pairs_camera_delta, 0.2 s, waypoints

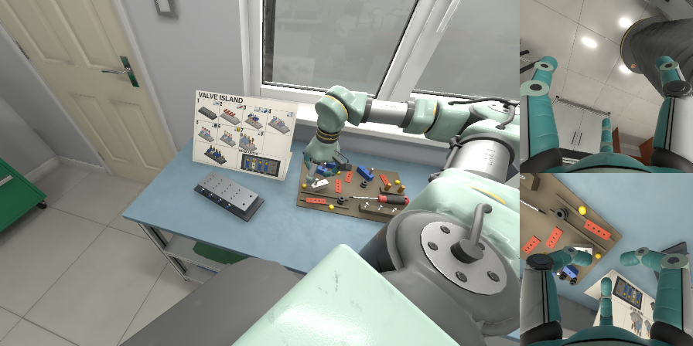R 179 8 650, -1 70 72, -100 -5 5, 44, tips 0 -30 133, 26 15 133, -26 15 133. L -436 245 171, 0 70 72, 79 -44 43, 142, tips 0 82 147, 71 -41 147, -71 -41 147. Base. Head -38 46. Camera 1391, 0 -70 -72

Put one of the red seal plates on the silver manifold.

R: position x=+51 y=-4 z=+43 rotation rx=+0.2 ry=+3.5 rz=+3.6 grip=+1 thumb thumb_x=+0 thumb_y=+0 thumb_z=+0 index index_x=+0 index_y=+0 index_z=+0 middle middle_x=+0 middle_y=+0 middle_z=+0 | L: position x=+0 y=+0 z=+0 | base forward=+0 left=+0 turn_left=+0.0
